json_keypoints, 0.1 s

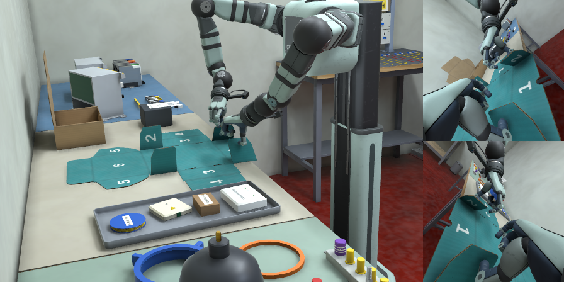R 384 -46 60, 15 27 -95, 47 83 31, 32, tips 13 9 91, 13 70 91, 5 37 62, -9 34 55. L 388 89 56, 16 -27 -95, -48 82 -31, 31, tips 13 -9 91, 13 -70 92, 5 -36 62, -8 -34 55. Base. Camera 871 1570 537, -26 -92 -29, -96 29 -5
{"right": {"points": [366.9, -78.8, 174.2, 372.1, -67.7, 52.0, 396.7, -24.9, 68.0], "thumb": [12.8, 8.7, 90.9], "index": [12.9, 69.9, 91.3], "middle": [4.9, 36.6, 62.4], "ring": [-8.6, 33.5, 55.3]}, "left": {"points": [368.2, 121.2, 170.0, 375.7, 110.1, 48.0, 400.2, 68.1, 64.1], "thumb": [13.1, -9.4, 91.1], "index": [12.8, -69.9, 91.5], "middle": [4.9, -36.5, 62.4], "ring": [-8.5, -33.7, 55.1]}, "base": [0.0, 0.0, 0.000]}

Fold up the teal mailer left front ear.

{"right": {"points": [365.3, -70.5, 159.0, 370.6, -59.3, 36.9, 395.0, -16.8, 52.8], "thumb": [13.1, 8.8, 90.9], "index": [12.1, 70.0, 91.8], "middle": [5.0, 36.1, 62.8], "ring": [-8.6, 33.5, 55.2]}, "left": {"points": [371.6, 107.2, 146.7, 379.0, 96.3, 24.7, 403.5, 54.1, 40.8], "thumb": [12.9, -8.4, 90.1], "index": [13.0, -70.2, 91.5], "middle": [5.0, -36.0, 62.8], "ring": [-8.4, -33.3, 55.8]}}
